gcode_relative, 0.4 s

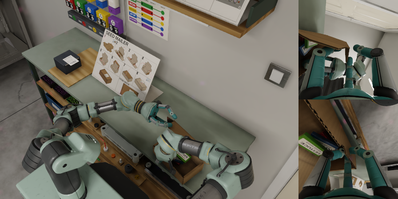R 456 45 42, 17 23 -96, -50 86 12, 0, tips 0 -6 145, 7 6 146, -6 1 145. L 556 86 174, 18 -98 -1, 69 12 71, 36, tips 0 23 146, 22 -14 146, -26 -10 147. Base. Camera -70 -348 1106, 51 46 -72, 67 -74 0

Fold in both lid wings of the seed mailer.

T1 G91 G1 X0.0 Y0.0 Z0.0 A0.0 B0.0 C0.0 S40.2
T2 G91 G1 X6.2 Y-1.3 Z1.7 A-1.8 B12.4 C-3.6 S55.9
T2 M100 (thumb) 0.0 6.0 0.2
T2 M100 (index) 6.7 -3.7 -0.8
T2 M100 (middle) -3.3 -9.1 -0.6
